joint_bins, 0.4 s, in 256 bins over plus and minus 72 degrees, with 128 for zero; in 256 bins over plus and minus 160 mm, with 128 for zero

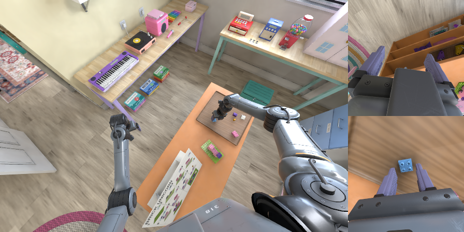R joints 43 50 -80 54 -51 -6 -76, 424 -492 823, 0 1 -100, -26 -97 -1, 44. L joints 18 -3 -11 79 3 -98 9, 529 154 959, 0 0 -100, 0 -100 0, 94. Torso joints 701. Base. Camera 214 -23 1730, 37 -16 -92, -39 -92 0

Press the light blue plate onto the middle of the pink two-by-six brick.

126 121 126 116 132 132 124 120 128 128 128 128 128 128 128 255 128 128 128 128
